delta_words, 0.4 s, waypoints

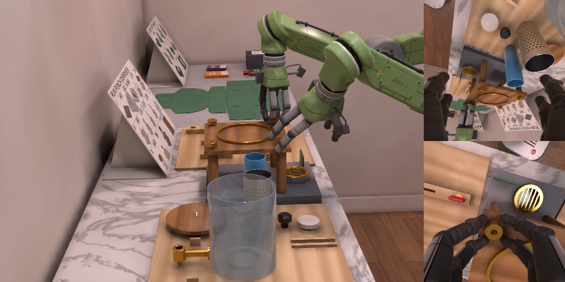R 155 523 1580, 0 100 -1, 28 0 -96, 17, tips 18 -17 147, 18 17 146, -18 17 147, -18 -17 147. L 187 455 1231, -24 82 52, -91 0 -42, 126, tips 18 74 146, 18 -74 147, -18 -74 147, -18 74 146. Base. Camera 697, -1 35 94, 100 4 0

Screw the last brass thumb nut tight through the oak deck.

R right 0 ccw 55 open 1t500500500i500500500m500501500r500500500 L right 0t500499501i500500500m500500500r500500500 B500500500
